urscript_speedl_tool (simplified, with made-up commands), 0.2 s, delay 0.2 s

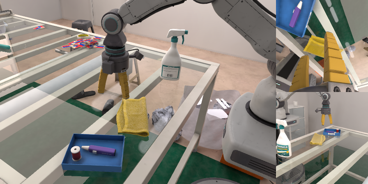R -64 410 638, 0 100 0, -66 0 75, 81. Camera 1338, 2 54 84, 100 -3 0

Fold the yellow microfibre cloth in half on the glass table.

halt
